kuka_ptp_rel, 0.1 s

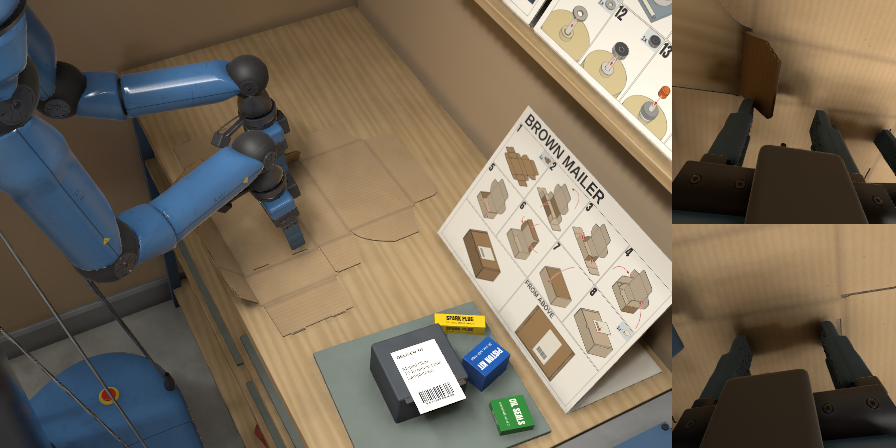R joints -26 7 82 -5 -76 23, 486 -41 18, 23 2 -97, 6 -100 0, 74. L joints -16 10 84 3 -85 18, 515 78 53, 14 -10 -99, 4 -99 10, 60. Torso joints 831. Base. Camera 94 -1051 1255, 29 59 -75, 90 -43 1

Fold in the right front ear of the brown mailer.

R: PTP_REL {A1 2.16, A2 -1.94, A3 4.00, A4 1.38, A5 -2.10, A6 -2.34}
R: GRIP(33.4)
L: PTP_REL {A1 -1.80, A2 -1.46, A3 0.18, A4 -2.28, A5 1.84, A6 2.00}
L: GRIP(73.5)
